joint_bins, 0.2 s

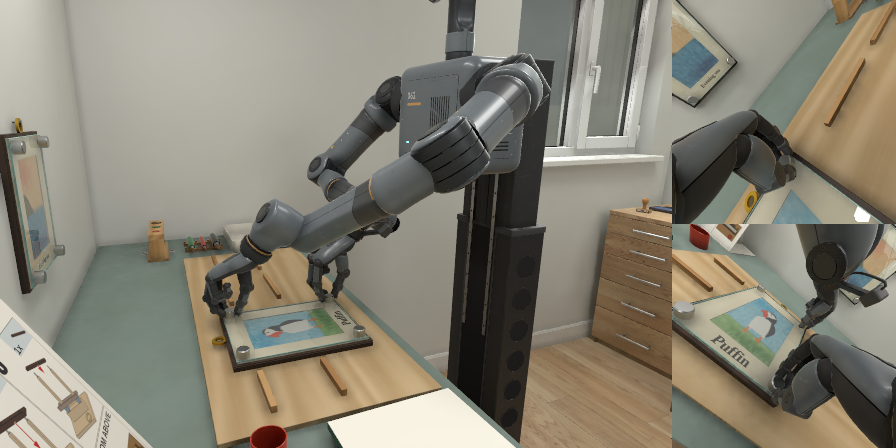R joints 35 33 -89 116 -4 -86 98, 389 26 43, 3 1 -100, 100 3 3, 8, tips 18 32 122, 25 63 126, 6 50 121, -14 43 56. L joints 59 41 -90 89 28 -37 65, 605 24 42, 2 0 -100, -88 48 -2, 13, tips 17 -32 123, 25 -61 125, 6 -62 124, -14 -43 57. Torso joints 729. Base. Camera 734 886 425, -38 -89 -23, -92 39 0

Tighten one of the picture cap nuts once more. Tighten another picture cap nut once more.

129 130 127 130 128 131 126 0 126 116 134 128 139 133 128 127 128 128 128 128 127 127 129 128 126 125 131 0 127 140 134 129 121 132 128 124 131 128 128 128 128 128 128 128
